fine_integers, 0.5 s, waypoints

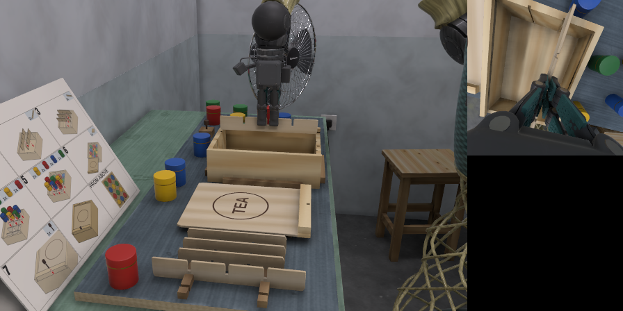R 610 -190 138, 0 0 -100, -32 -95 0, 3. Base. Camera 857 827 469, -14 -91 -38, -99 16 -1
60974,-19050,13815,30976,-5075,68,300,0,0,0

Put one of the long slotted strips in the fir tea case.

60865,-18909,11153,31015,-5088,106,15,33,1,8
